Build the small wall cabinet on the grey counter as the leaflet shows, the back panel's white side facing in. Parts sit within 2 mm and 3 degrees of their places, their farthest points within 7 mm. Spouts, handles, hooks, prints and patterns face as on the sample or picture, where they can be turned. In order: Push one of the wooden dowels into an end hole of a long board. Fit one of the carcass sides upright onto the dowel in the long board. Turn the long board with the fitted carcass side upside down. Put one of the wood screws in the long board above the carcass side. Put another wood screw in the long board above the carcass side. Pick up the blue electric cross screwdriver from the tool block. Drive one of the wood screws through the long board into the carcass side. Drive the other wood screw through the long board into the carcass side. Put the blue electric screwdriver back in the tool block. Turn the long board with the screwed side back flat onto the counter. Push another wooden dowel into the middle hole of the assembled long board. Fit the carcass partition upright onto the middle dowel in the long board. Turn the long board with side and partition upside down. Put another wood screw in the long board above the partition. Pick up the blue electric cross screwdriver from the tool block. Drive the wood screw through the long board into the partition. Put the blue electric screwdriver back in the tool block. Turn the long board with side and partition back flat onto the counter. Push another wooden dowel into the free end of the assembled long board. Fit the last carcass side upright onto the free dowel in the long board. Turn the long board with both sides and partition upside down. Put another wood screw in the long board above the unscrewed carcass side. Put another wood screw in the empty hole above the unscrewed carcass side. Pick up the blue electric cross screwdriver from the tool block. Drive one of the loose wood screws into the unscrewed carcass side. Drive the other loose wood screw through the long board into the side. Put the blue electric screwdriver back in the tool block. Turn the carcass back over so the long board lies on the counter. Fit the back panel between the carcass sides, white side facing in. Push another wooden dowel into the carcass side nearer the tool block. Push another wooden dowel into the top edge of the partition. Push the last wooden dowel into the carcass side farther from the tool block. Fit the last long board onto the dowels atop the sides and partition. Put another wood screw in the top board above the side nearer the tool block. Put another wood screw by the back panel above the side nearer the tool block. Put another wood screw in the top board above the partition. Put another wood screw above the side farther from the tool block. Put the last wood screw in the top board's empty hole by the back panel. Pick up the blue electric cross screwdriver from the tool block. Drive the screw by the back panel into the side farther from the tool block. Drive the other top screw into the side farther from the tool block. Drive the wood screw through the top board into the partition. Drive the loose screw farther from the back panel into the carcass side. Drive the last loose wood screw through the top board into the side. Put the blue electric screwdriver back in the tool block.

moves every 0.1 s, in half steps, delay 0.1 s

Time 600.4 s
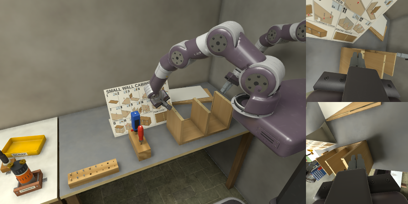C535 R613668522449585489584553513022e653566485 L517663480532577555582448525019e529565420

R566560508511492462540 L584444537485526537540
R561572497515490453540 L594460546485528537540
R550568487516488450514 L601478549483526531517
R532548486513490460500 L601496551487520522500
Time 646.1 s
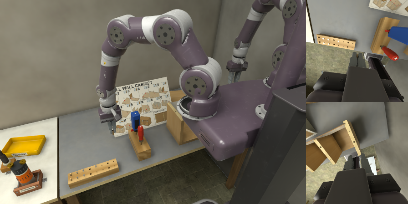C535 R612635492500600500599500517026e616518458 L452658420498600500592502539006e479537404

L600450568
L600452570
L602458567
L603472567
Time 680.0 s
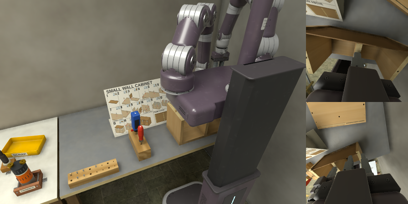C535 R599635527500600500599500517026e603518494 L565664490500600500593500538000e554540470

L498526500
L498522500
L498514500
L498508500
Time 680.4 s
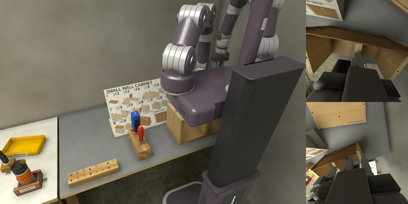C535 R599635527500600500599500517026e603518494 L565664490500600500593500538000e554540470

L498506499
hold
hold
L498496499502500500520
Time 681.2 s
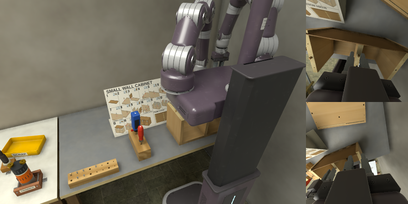C535 R599635528500600500599500517026e603518494 L561658491500600500593500538020e552536470

L401446517
L387446516
L377448512502500501500
L373452505503500503500
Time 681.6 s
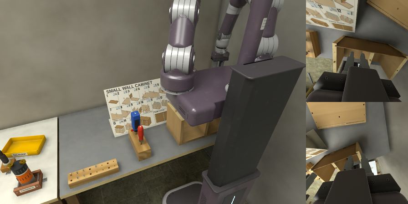C535 R599635528500600500599500517026e603518494 L540647495500600501593499538020e536526469

L373456497
L371458489503500503500
L373464480
L371472473501498504500
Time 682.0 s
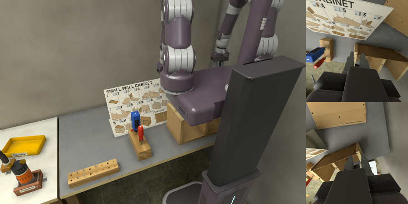C535 R599635528500600500599500517026e603518494 L513638495500600504593499537020e518517465

L372480466501498504500
L370488460501500504500
L373496456501500504500
L374504449503500503500
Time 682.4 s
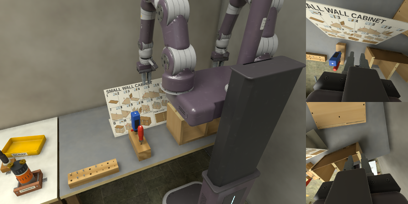C535 R599635528500600500599500517026e603518494 L485634488499600505593499538020e501514458

L381514443
L385522436501500504500
L388528433
L391536428501500504500
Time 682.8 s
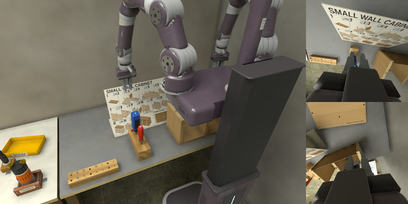C535 R599635528500600500599500517026e603518494 L459638477498600508593499537020e484517451

L396542423
L403546419501498504500
L409550416503498503500
L413554410
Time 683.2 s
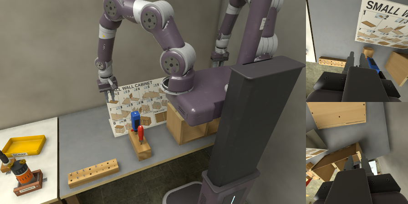C535 R599635528500600500599500517026e603518494 L437647461498600509593499538020e468526441

L419556407501500504500
L425558406501500504500
L430558402501500504500
L435560399
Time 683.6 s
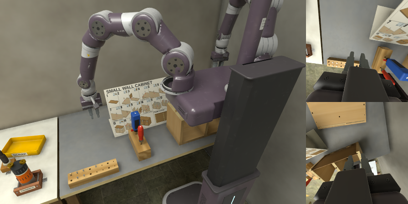C535 R599635528500600500599500517026e603518494 L419660442497599511593499538020e456540428

L441562397501500504500
L449562395
L454562392501498504500
L460562389
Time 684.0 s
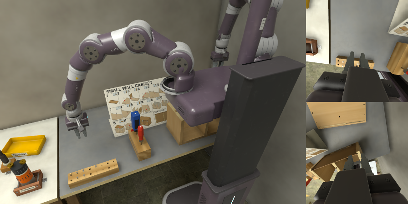C535 R599635528500600500599500517026e603518494 L406673420496599513593499537020e448556413

L466560389503500503500
L469558394
L474552405
L483536432
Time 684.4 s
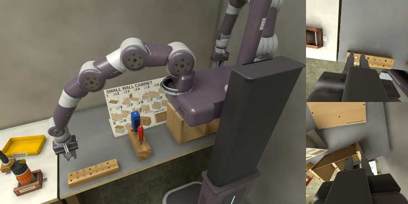C535 R599635527500600500599500517026e603518494 L398686398495599515593499537020e447575398

L489522457
L495510479
hold
hold
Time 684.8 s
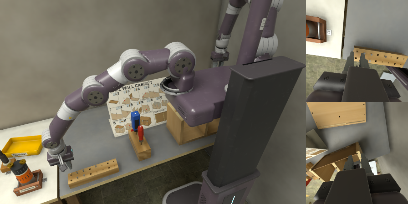C535 R599635527500600500599500517026e603518494 L396691390495599515593500537020e448586392

L504500499
hold
hold
hold
hold
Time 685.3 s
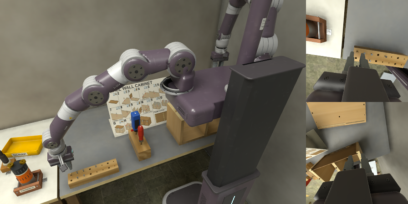C535 R599635527500600500599500517026e603518494 L396691390494599514593500538020e449586392

hold
L504496501
hold
L502496501
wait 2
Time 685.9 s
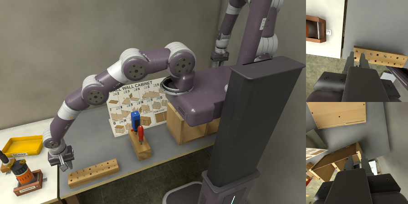C535 R599635527500600500599500517026e603518494 L396691390494599514593500538020e448586392

L502508500
L502520501
L502532501
L502538501
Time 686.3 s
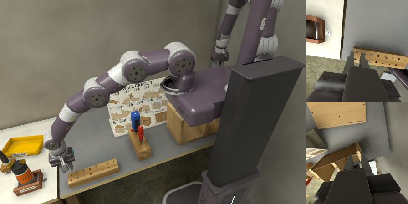C535 R599635527500600500599500517026e603518494 L396694390495599514593500538020e449589393

L502536501
L502528500
L502520500
L502514500
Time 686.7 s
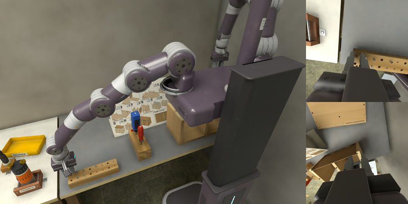C535 R599635527500600500599500517026e603518494 L396702390495599514593499537020e452600394

hold
hold
hold
hold
L502498500500500500480
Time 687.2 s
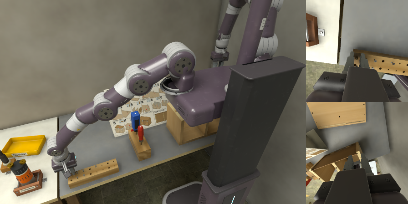C535 R599635527500600500599500517026e603518494 L396703391494599514593500537020e454605394

hold
hold
hold
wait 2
L502492500
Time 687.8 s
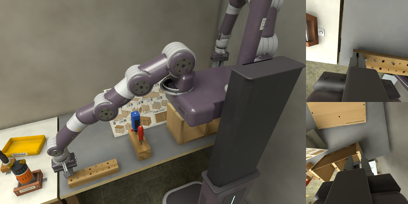C535 R599635527500600500599500517026e603518494 L396703391495599514593500537006e454605394

L502486500
L504476499
L504466501
L506454507
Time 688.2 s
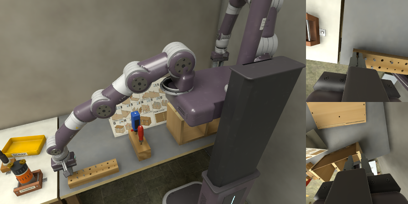C535 R599635527500600500599500517026e603518494 L396701390494599514593500537006e452600394

L508444516502500500500
L512434538
L518430562
L523426585
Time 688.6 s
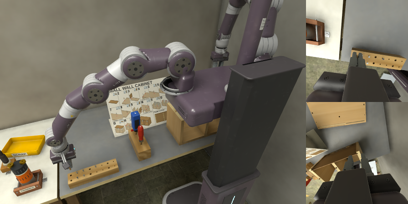C535 R599635527500600500599500517026e603518494 L397690394494599515593500538006e448582395

L530426602
L533428607
L537428606
L543428605
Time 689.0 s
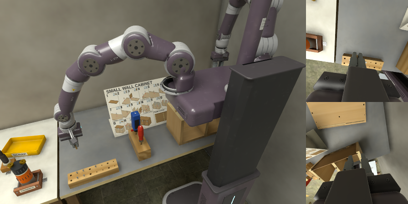C535 R599635528500600500599500517026e603518494 L403674414493599514593501538006e448561407

L549428603
L554430600
L558432599
L562434598
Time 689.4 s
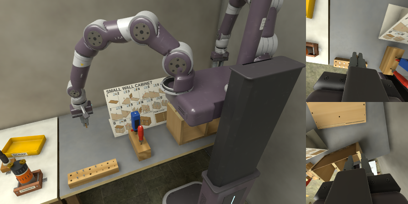C535 R599635528500600500599500517026e603518494 L413659436494599514593501538006e454544421

L565436595
L571436593502502500500
L576438590
L581442591
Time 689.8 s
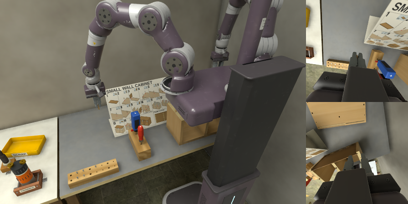C535 R599635528500600500599500517026e603518494 L427646457493599514593501537006e464529434

L584446588
L589452585
L595458583
L599464582
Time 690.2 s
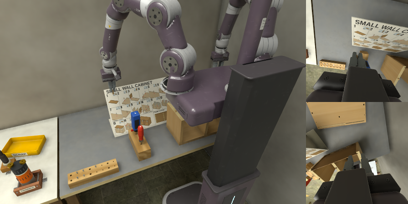C535 R599635528500600500599500517026e603518494 L445635475493599514593501537006e478519443

L603470579
L607480574
L610488569
L614496566
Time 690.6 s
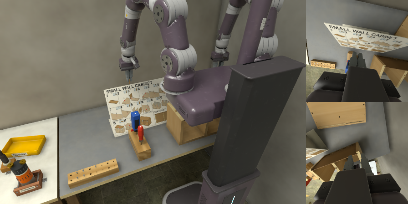C535 R599635528500600500599500517026e603518494 L467628492493599514593501537006e492513452

L615502564
L620510558
L620516552
Re500500498 L622524543e565518544
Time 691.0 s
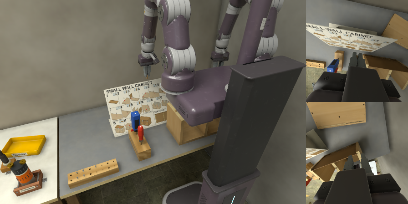C535 R599635528500600500599500517026e603518494 L492629505493599514593501537006e507514460

L623530539
L626534532503502497500
L624536524
L624538516
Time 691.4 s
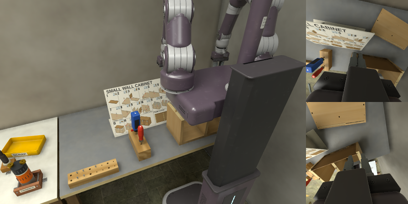C535 R599635528500600500599500517026e603518493 L522636514493599515593501537006e526521469

L624540510
L615540506
L602536503
L574526500
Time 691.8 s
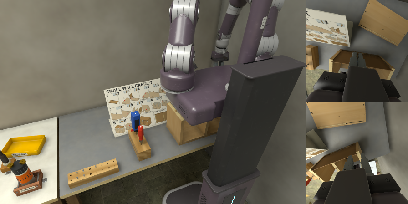C535 R599635528500600500599500517026e603518493 L544644516493599515593501537006e538528471

L549516498
L522508498
hold
hold
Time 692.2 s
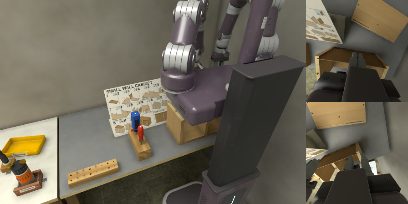C535 R599635528500600500599500517026e603518493 L556648516494599515593500537006e545533471

hold
hold
hold
L499498494
hold
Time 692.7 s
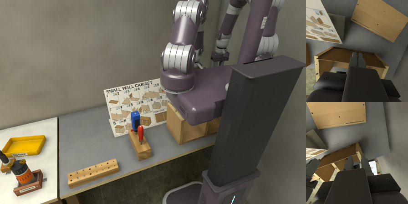C535 R599635528500600500599500517026e603518494 L556648516494599515593500537006e545533472

L497500497
hold
hold
hold
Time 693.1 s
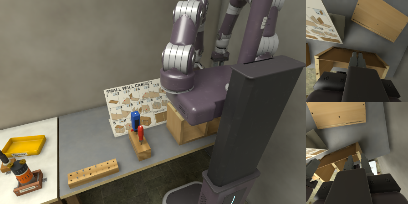C535 R599635528500600500599500517026e603518494 L556649516494599515593500537006e545533471

L499498496 B498498500
B492490500
B483480500
B475470500
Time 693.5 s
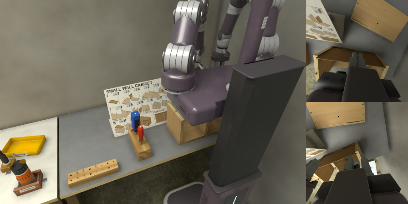C535 R601635527500600500599500517026e605518493 L558649515495599515593499537006e547533471

B469463500
B464457500
B460453500
B460452500
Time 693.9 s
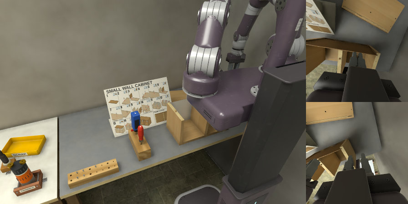C535 R624635519500600500599500517026e625517486 L580648507494599515593500536006e566533464

B462454500
B466459500
B471465500
B478474500
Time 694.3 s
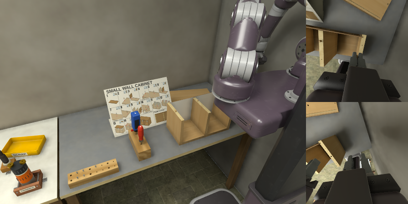C535 R648635512499600500599501517026e649518478 L604648499494599515593500537006e591533456

B486484500
hold
hold
hold
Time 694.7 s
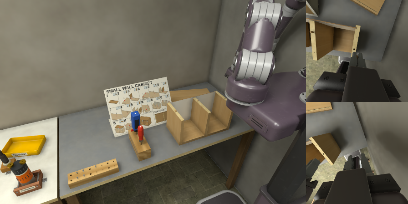C535 R655635508499600500599501517026e658518475 L612648496494599515593500537006e600533453

hold
hold
hold
hold
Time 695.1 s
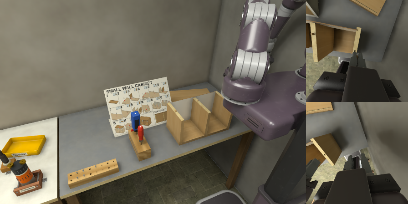C535 R654635509500600500599500517026e658518475 L610649497494599515593500537006e600533453

hold
hold
hold
L495506497
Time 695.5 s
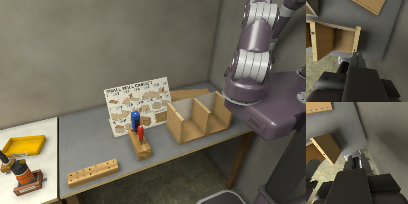C535 R654635509500600500599500517026e658518475 L611648497494599515593500537006e600533453

L495514495
L492518494500498500500
L490518494
L491514496
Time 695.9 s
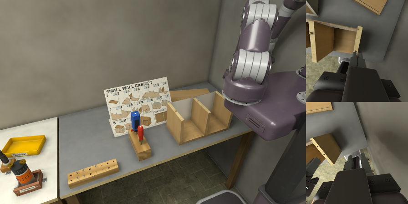C535 R655635509500600500599500517026e659518475 L610652497494599515593500537006e600535454

L491512496
hold
hold
hold
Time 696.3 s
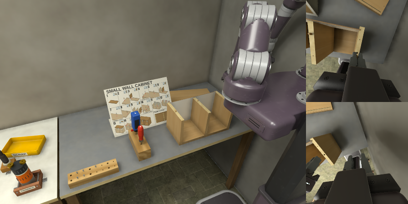C535 R654635509500600500599500517026e658518475 L608654496494599515593500537006e599537455

hold
hold
L501512498
L503526495
L503530495
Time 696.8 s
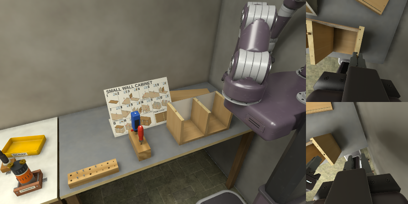C535 R654635509500600500599500517026e658518475 L609656496494599515593500537006e600538455

L503524495
L499516496
L498510499
L498508499
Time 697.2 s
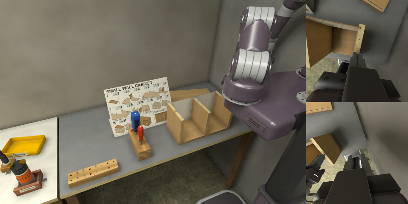C535 R654635509500600500599500517026e658518475 L609661496494599515593500537006e600543456

L498512499
hold
hold
hold
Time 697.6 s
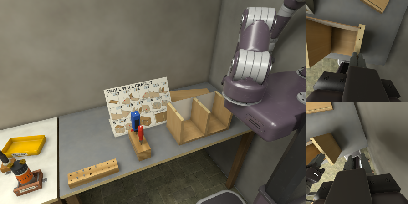C535 R654635509500600500599500517026e658518475 L609661496494599515593500537006e600543456

hold
hold
L497504497
L497498497
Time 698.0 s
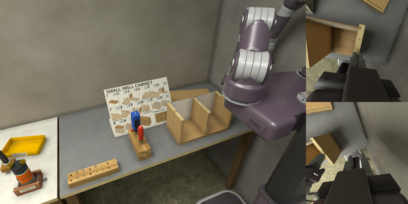C535 R654635509500600500599500517026e658518475 L609661496494599515593500537006e600543456

L497494497
L497494497
L497498495
L497506495
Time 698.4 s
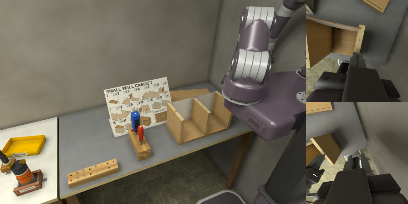C535 R654635509500600500599500517026e658518475 L609661496494599515593500537006e600542456

L499510496
L500510498
hold
hold
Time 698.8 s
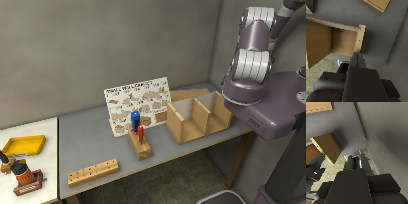C535 R654635509500600500599500517026e658518475 L609662496494599515593500537006e600544456

hold
hold
L499506494
L497510495
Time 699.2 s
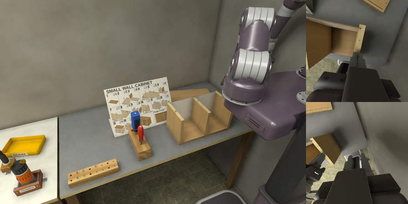C535 R654635509500600500599500517026e658518475 L609662496494599515593500538006e600544456

L497512495
L497514495
hold
hold
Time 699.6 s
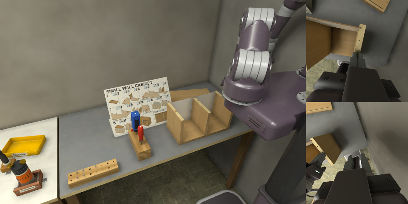C535 R654635509500600500599500517026e658518475 L609664496494599515593500537006e600545457

hold
L497502497498500500510
L497498497498500500508
hold
hold
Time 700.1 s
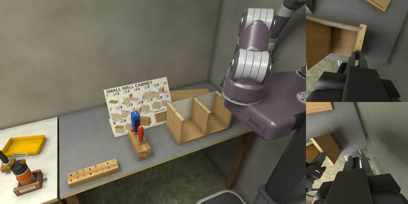C535 R654635509500600500599500517026e658518475 L609664496494599514593500537014e600546457

hold
hold
L500498498
hold
hold
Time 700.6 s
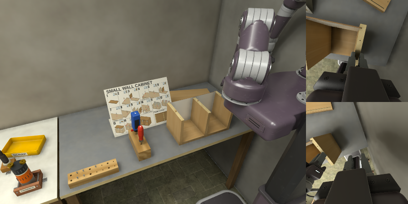C535 R654635509500600500599500517026e658518475 L609664496494599514593500537014e600545457

hold
L499482496
L499466496
L500474498
hold
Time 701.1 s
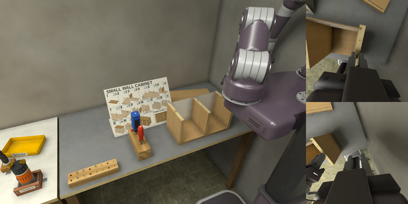C535 R654635509500600500599500517026e658518475 L609660496494599515593500537014e600542456

L500498498
hold
L500498498500500500486
hold
